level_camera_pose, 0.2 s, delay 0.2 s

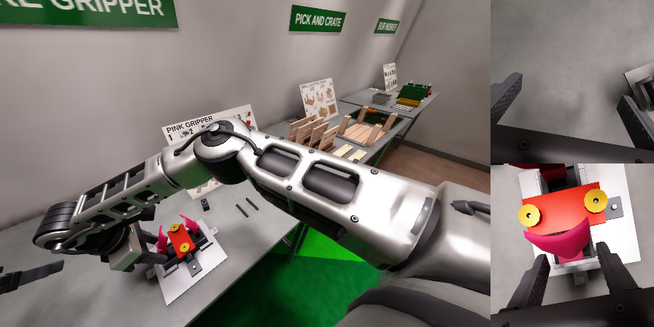R -229 437 199, 29 93 24, 64 -1 -77, 54. L -426 350 121, -6 81 58, 100 0 9, 110. Base. Camera 525, 0 61 79, 100 0 0
R443609300529593524564499423054 L394587280494581558600500509110 B500500500

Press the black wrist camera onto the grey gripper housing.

R444589301528592526568501426054
